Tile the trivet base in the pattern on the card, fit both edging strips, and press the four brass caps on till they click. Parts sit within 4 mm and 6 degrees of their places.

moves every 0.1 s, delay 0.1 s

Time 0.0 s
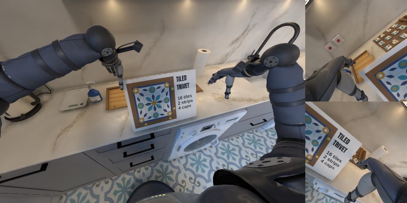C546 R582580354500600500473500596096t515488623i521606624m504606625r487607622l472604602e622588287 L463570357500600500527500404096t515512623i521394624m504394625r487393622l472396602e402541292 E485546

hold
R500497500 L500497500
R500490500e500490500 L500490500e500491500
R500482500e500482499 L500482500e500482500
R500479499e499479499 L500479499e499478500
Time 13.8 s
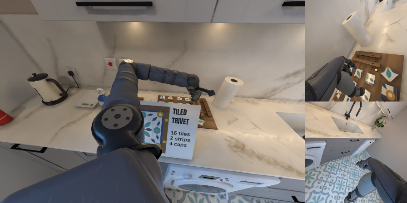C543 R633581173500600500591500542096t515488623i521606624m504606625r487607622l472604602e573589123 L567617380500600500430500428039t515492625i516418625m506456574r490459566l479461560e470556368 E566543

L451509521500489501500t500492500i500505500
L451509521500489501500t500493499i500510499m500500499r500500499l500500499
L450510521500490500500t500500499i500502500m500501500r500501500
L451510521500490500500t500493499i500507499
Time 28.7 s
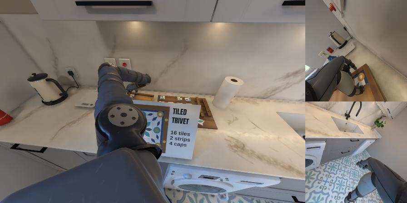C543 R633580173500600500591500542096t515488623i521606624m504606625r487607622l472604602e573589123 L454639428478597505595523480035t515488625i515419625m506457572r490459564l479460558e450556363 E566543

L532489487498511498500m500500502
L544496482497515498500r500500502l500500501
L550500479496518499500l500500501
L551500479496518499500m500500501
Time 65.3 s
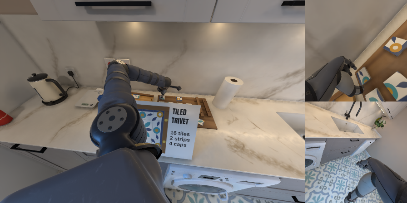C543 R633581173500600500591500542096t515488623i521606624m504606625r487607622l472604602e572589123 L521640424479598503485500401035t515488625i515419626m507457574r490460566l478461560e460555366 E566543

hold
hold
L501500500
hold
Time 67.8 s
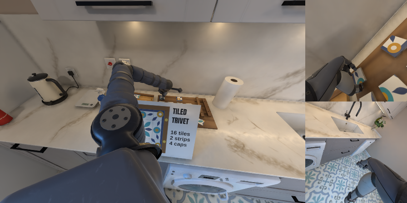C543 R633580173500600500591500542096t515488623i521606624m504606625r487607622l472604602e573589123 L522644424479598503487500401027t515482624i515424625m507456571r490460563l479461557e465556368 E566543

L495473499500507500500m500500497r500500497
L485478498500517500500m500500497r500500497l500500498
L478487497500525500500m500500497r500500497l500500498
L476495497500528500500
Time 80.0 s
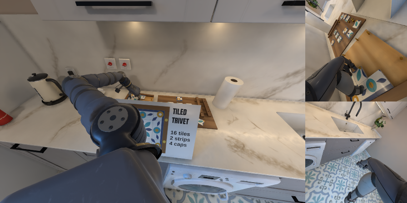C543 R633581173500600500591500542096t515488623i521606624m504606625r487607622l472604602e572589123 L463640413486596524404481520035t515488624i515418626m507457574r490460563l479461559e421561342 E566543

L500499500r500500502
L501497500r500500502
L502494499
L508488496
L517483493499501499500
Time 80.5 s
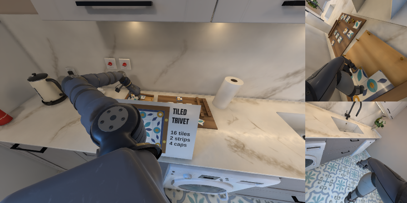C543 R633580173500600500591500542096t515488623i521606624m504606625r487607622l472604602e573589123 L463640413486596524404481520035t515488624i515419626m507457574r490460565l479461559e421560341 E566543

L532487486498503499500
L544495480497505499500
L551500477496505498500
L552500477496505498500
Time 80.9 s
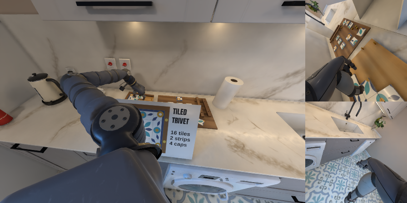C543 R633581174500600500591500542096t515488623i521606624m504606625r487607622l472604602e573589123 L476634408488597522405482524035t515488624i515419626m507457574r490460566l479461559e422558343 E566543

L551500477497505498500
L551500477497505498500
L551500477496505498500
L551500477496505498500
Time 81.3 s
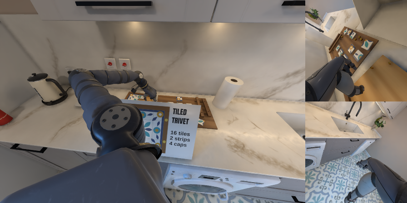C543 R633581173500600500591500542096t515488623i521606624m504606625r487607622l472604602e573589123 L498635398492598518406486532035t515488624i515419626m507457574r490460566l479461559e428557348 E566543

L551500478497505498500
L551500478497505499500
L551499477496505499500
L551499477496505498500
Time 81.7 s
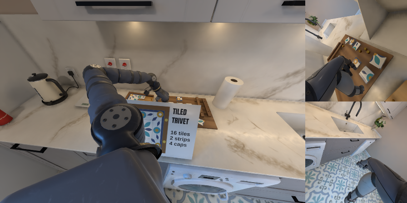C543 R633581173500600500591500542096t515488623i521606624m504606625r487607622l472604602e573589123 L520635389495599514409490540035t515488624i515419626m507457574r490460566l479461559e439556357 E566543

L551499477497505498500
L552500478497505499500
L552500478496505499500
L551500477496505499500e545499513
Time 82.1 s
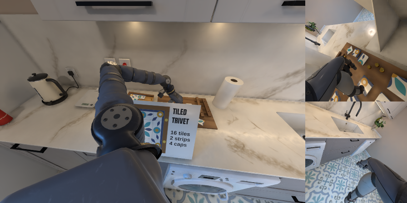C543 R633581173500600500591500542096t515488623i521606624m504606625r487607622l472604602e573589123 L542635379497600509412493547035t515488624i515419626m507457574r490460566l479461559e455556365 E566543

L551500477497505499500e546497510
L551500477497505498500e548498507
L550503477497504499500
L549507478497504499500
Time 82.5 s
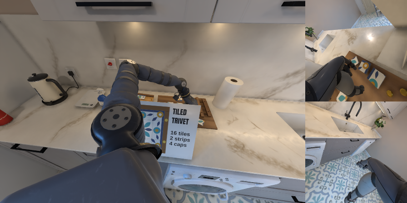C543 R633581173500600500591500542096t515488623i521606624m504606625r487607622l472604602e572589123 L564635369499600503416497553035t515488624i515419626m507457574r490460566l479461559e475556369 E566543

L542511481498503499500
L532512486499502499500
L517508493
L505503498
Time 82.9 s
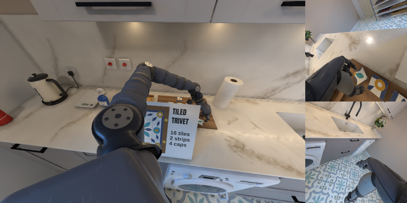C543 R633581173500600500591500542096t515488623i521606624m504606625r487607622l472604602e572589123 L582639361499600500418499557035t515488624i515419626m507457574r490460566l479461559e493559369 E566543

hold
hold
L500500500
hold
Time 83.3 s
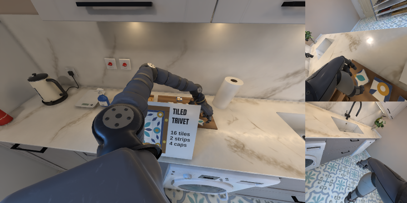C543 R633581173500600500591500542096t515488623i521606624m504606625r487607622l472604602e573589123 L584640361500600500418500557035t515488624i515419626m507457574r490460566l479461559e495559369 E566543

hold
L500499500
hold
hold
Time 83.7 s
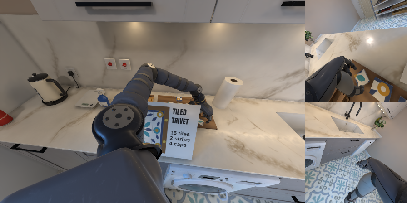C543 R633581173500600500591500542096t515488623i521606624m504606625r487607622l472604602e572589123 L584640361500600500418500557035t515488624i515419626m507457574r490460566l479461559e495559369 E566543

hold
L500506500
L500511500
L499513500
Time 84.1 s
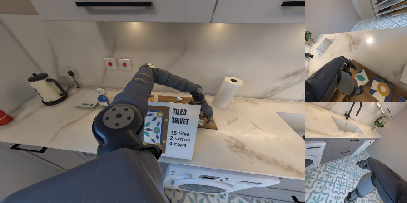C543 R633581173500600500591500542096t515488623i521606624m504606625r487607622l472604602e572589123 L584641361500600500418500557035t515488624i515419626m507457574r490460566l479461559e495560369 E566543

L500510500
L500506500
hold
hold
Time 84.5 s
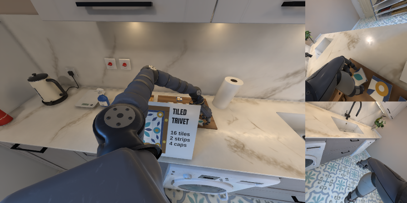C543 R633581173500600500591500542096t515488623i521606624m504606625r487607622l472604602e572589123 L584645361500600500418500558035t515488624i515419626m507457574r490460566l479461559e496562368 E566543

Lt500495500i500505500
hold
hold
Lt500496500i501506500
Lt500496500
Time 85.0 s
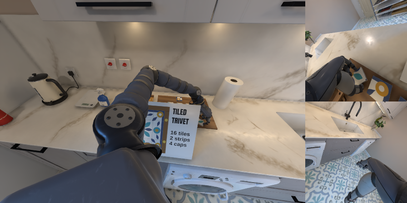C543 R633581174500600500591500542096t515488623i521606624m504606625r487607622l472604602e572589123 L584645361500600500418500557030t515484624i515422626m507457574r490460566l479461559e496562368 E566543

Lt500501500i501502500
Lt500495499i501507499m500500499r500500499l500500499
Lt500489498i501512498m500500497r500500497l500500498
Lt501485497i501515497l501500497
Lt501486498m500500497r500500497l501499497
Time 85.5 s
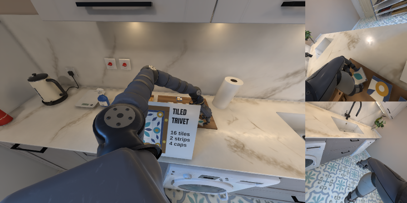C543 R633581174500600500591500542096t515488623i521606624m504606625r487607622l472604602e572589123 L584645361500600500418500557027t515482624i515424625m507457572r491460564l479461558e496562368 E566543

L500493500t501486498i501516497m500500497r500500497e501495501
L500480500m500500497l501500498e498488502
L491473503500499500500t501485498m500500497r499500497l500500498e485485503
L472477509500497500500m500500497l500500498e466488504
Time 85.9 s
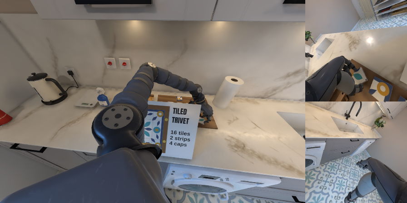C543 R633580173500600500591500542096t515488623i521606624m504606625r487607622l472604602e573588123 L584640361500600500418500557026t515482624i514425625m507457569r491460561l479460555e495559368 E566543

L456486515500496500500i503515498m500500497r500499497l500500498e453493503
L449495518499495500500e451496501
L448499519499495500500m500500497r500499498l500499498
L448500518500495500500
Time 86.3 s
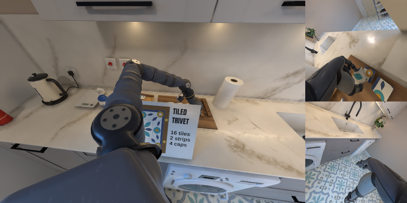C543 R633580173500600500591500542096t515488623i521606624m504606625r487607622l472604602e573589123 L566634367500600500414500552026t515482624i515425626m507457565r490459558l479461553e478556369 E566543

L448500517500495501500
L448500517500495501500i501515497m500498499r500499499l500499499
L448500518500494500500
L448500518500494500500
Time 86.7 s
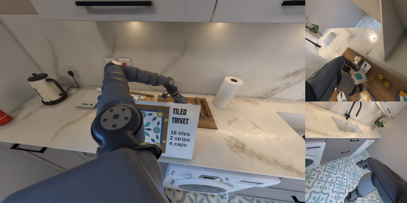C543 R633581173500600500591500542096t515488623i521606624m504606625r487607622l472604602e572589123 L546634373500600500411500546027t515482624i515425626m507456563r490459557l478459551e456556365 E566543

L448500519499495501500
L448500518499495501500
L448500518500495500500
L448500518500495500500e469503478
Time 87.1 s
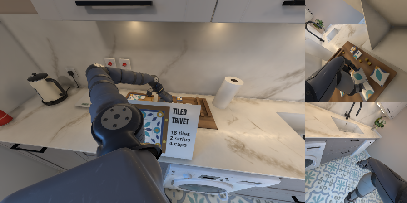C543 R633580173500600500591500542096t515488623i521606624m504606625r487607622l472604602e572589123 L521634382500600500407500538027t515482625i515425625m507455563r490458556l478459551e440556357 E566543

L448500518500494501500e472503479
L448500518500494501500e476503480
L447500518500495501500
L449499518500495500500
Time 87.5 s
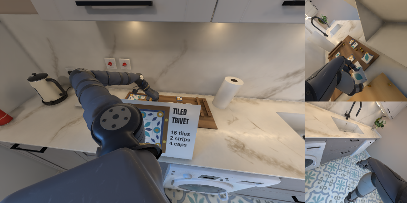C543 R633580173500600500591500542096t515488623i521606624m504606625r487607622l472604602e573589123 L498634389500600500405500530027t515482625i515425625m507455563r490458556l478459551e428557348 E566543

L448501518500495500500
L448502518500495500500
L452503517500496501500
L460505514500497501500
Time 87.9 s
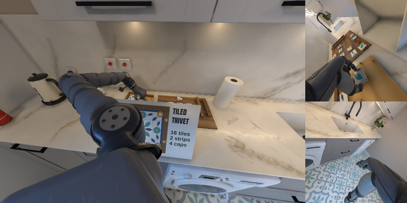C543 R633581173500600500591500542096t515488623i521606624m504606625r487607622l472604602e573589123 L476635397500600500403500523027t515482625i515425625m507455563r490458556l478459551e421558341 E566543

L473505509
L488502504
hold
hold
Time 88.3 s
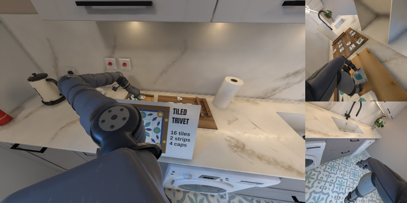C543 R633580173500600500591500542096t515488623i521606624m504606625r487607622l472604602e573589123 L467636400500600500402500521027t515482625i515425625m507455563r490458556l478459551e420559340 E566543

hold
L500507500500499500500
L500513500
L500514501500499500500
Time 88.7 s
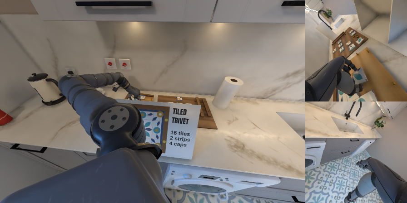C543 R633581174500600500591500542096t515488623i521606624m504606625r487607622l472604602e573589123 L467638400500600500402500520027t515482625i515425625m507455563r490458556l478459551e420560340 E566543

L500511501
L500507502
L501503503t502485497r499499500
L501500502
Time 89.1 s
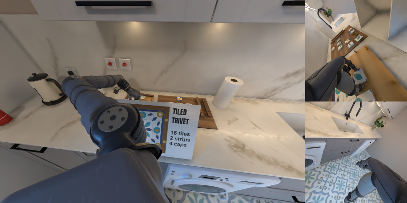C543 R633581173500600500591500542096t515488623i521606624m504606625r487607622l472604602e573589123 L467642400500600500402500519027t515482625i515425625m507455563r490458556l478459551e421561341 E566543

hold
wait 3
L499500500
hold
hold
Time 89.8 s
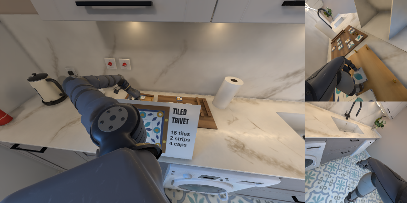C543 R633581173500600500591500542096t515488623i521606624m504606625r487607622l472604602e573589123 L467642401500600500402500520027t516482624i515425625m507455563r490457556l478459551e422561342 E566543

hold
L500499500500500501500t501492499i501507499
L501498499501500503500t500501500i500501500
L502497499502500506500t500502500i500499500
L502496499502500509500t500503500i500497500
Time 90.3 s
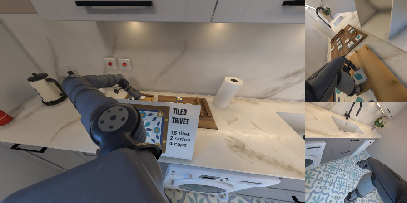C543 R633581173500600500591500542096t515488623i521606624m504606625r487607622l472604602e573589123 L467642401498600500402498520029t516483624i515424625m507455563r490457556l478459551e422561342 E566543

L503496498502500511500t500503500i500496500
L502496498502500511500t500503500i500495500m500501503r500501502l500501501
L493497501501500507500t499502500i500497500m500501506r500501504l501503503
L485499503l501502505
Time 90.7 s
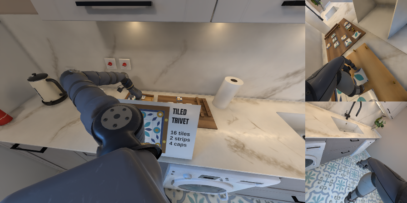C543 R633581173500600500591500542096t515488623i521606624m504606625r487607622l472604602e572589123 L467640400482598503404482519035t516487624i515419626m507455564r490458557l478459552e422556343 E566543

L483500503m500500506r500501506
L487500503m500500505
L493500502m500501505r500501504l500500502
Lr500500502
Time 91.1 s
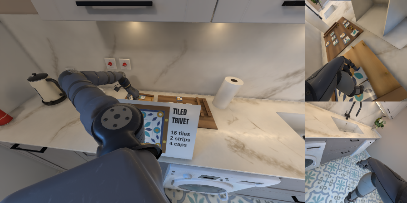C543 R633580173500600500591500542096t515488623i521606624m504606625r487607622l472604602e573589123 L461640402481598503404481519035t515488624i515418626m507456572r490459563l479461556e422556342 E566543

L500500500r500500502l500500502
hold
Ll501500502
L500498500
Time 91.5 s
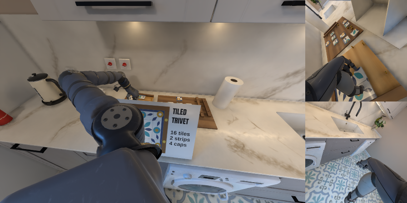C543 R633581173500600500591500542096t515488623i521606624m504606625r487607622l472604602e572589123 L460640402481598503404481519035t515488624i515418626m507457574r490459566l478461558e421556342 E566543

L502494499
L506487497499499500500
L512483493498498499500
L525488485495497498500
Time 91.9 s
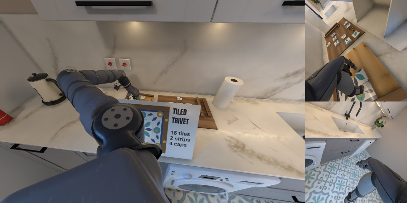C543 R633581173500600500591500542096t515488623i521606624m504606625r487607622l472604602e573589123 L462636401481598502403481518035t515488624i515418626m507457574r490459566l479461559e421555341 E566543

L536496478492495498500
L542500476491494497500
L543500476491494496500
L542500475491494496500
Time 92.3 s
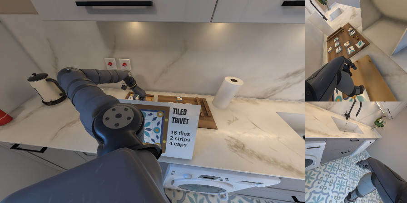C543 R633581173500600500591500542096t515488623i521606624m504606625r487607622l472604602e573589123 L475634393485599492402486514035t515488624i515418626m507457574r490459566l479461559e422553342 E566543

L542500474491494496500
L542500474491494496500
L542501474491494496500
L541505475492494496500
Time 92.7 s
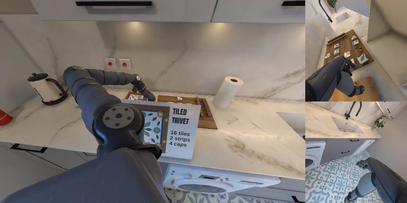C543 R633581173500600500591500542096t515488623i521606624m504606625r487607622l472604602e573589123 L496634380492597476400493506035t515488624i515418626m507457574r490459566l479461559e425553346 E566543

L539508476493494496500
L533511480494495496500
L525512485496497497500
L514508492
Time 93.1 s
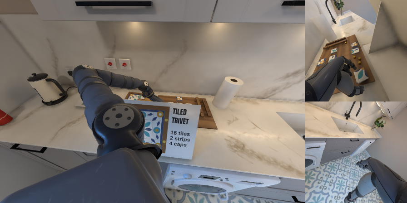C543 R633581173500600500591500542096t515488623i521606624m504606625r487607622l472604602e572589123 L510638372499595467400498499035t515488624i515418626m507457574r490459566l479461559e430554351 E566543

hold
hold
hold
hold
